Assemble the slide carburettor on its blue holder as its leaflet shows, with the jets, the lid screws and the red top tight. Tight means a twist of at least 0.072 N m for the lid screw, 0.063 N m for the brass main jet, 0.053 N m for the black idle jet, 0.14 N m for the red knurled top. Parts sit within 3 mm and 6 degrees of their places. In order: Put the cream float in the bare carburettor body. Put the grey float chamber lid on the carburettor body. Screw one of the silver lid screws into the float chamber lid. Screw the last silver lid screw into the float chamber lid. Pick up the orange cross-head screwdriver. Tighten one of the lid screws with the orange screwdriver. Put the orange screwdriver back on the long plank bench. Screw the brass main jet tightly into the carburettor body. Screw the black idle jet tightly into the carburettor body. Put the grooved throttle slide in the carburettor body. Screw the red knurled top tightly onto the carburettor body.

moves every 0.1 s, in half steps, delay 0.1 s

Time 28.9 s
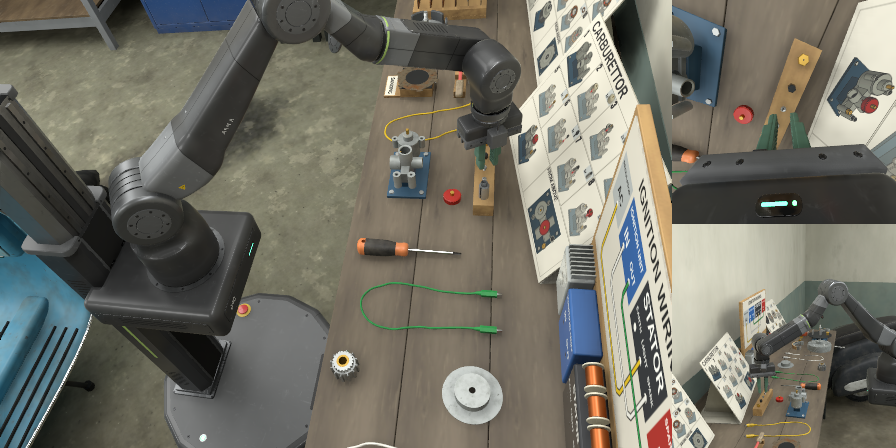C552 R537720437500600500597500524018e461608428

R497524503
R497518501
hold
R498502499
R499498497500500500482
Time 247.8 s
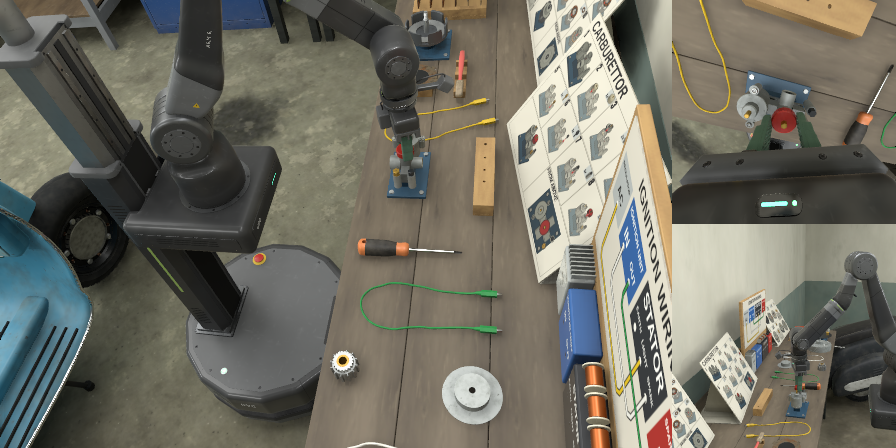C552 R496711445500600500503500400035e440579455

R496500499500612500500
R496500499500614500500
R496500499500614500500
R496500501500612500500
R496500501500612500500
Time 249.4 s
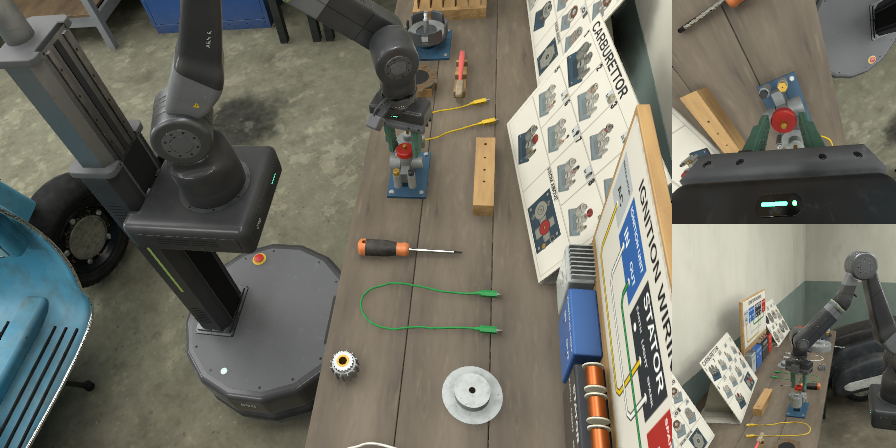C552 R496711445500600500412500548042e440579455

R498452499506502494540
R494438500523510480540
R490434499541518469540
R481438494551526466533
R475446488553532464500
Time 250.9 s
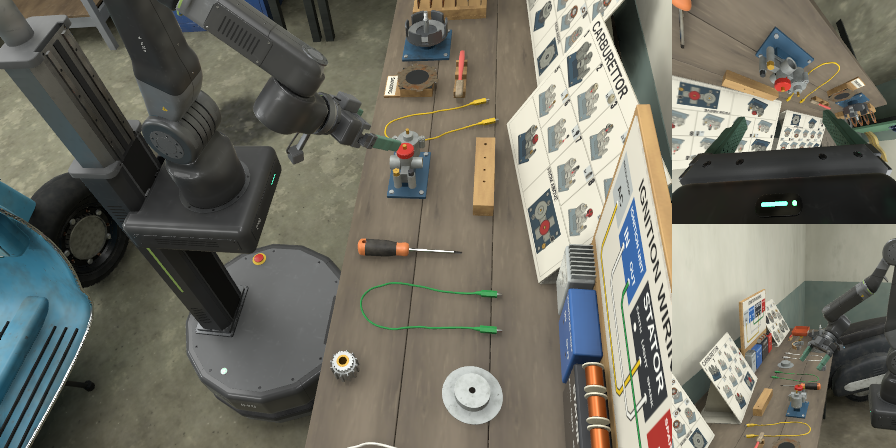C552 R485686438560571538446500584110e404567443

hold
hold
hold
hold
hold
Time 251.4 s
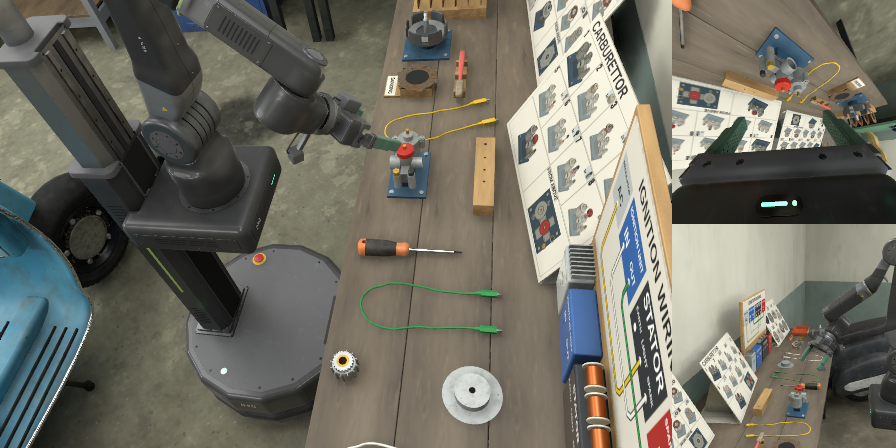C552 R485686438560571538446500584110e404567443

hold
hold
hold
hold
hold
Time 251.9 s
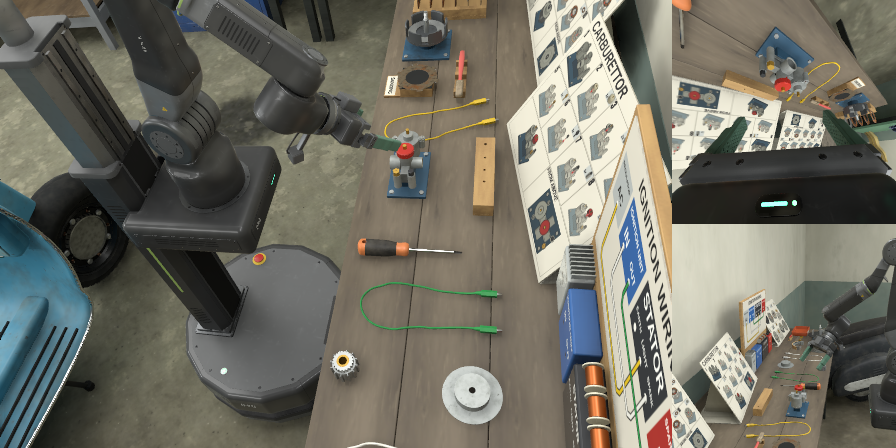C552 R485686438560571538446500584110e404567443

done
